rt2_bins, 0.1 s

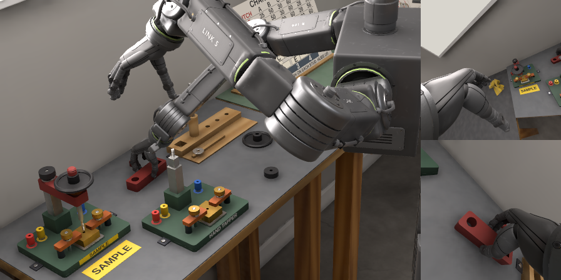R 640 -100 21, 0 0 -100, 95 -31 0, 33, tips 12 16 104, 20 61 105, 5 61 105, -8 33 52, -17 33 47. L 441 311 472, 0 0 -100, -100 0 0, 81, tips 13 10 103, 18 -89 104, 3 -90 105, -11 -90 102, -24 -88 86. Base. Camera 3 1350 1010, 26 -83 -50, -96 -26 -7

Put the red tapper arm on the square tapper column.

0 128 128 141 128 128 128 200 128 128 128 128 128 128 128 128 128 128 128 127 128 128 127 128 128 128 128 128 128 0 128 128 128 128 128 128 128 128 128 128 128 128 128 128 128 128 128 128
